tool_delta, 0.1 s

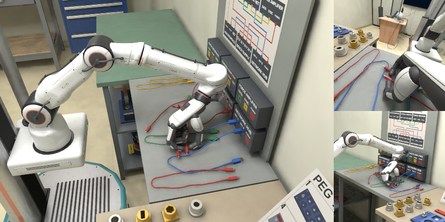R 51 777 738, 7 92 -39, -98 0 -19, 4, tips 24 48 155, 25 85 156, 9 61 105, -14 57 94, -30 56 84. Base. Camera 775, -2 62 78, 100 3 0

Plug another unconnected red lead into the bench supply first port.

R499500503501500500499t500502500i500500502m500500500r500501499l500500500 B500500500
